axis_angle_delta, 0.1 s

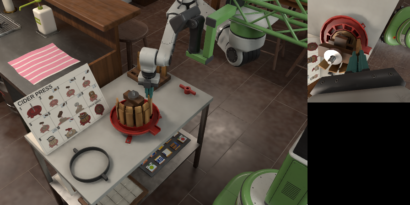R 644 238 223, 0 0 -100, -87 -50 0, 8. Base. Camera -80 1005 1172, 49 -54 -69, -74 -67 0

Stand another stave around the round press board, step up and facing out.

position: 0.0 0.0 -1.5; rotation: 0.09 -0.06 0.99 0.4; gripper: 0.0
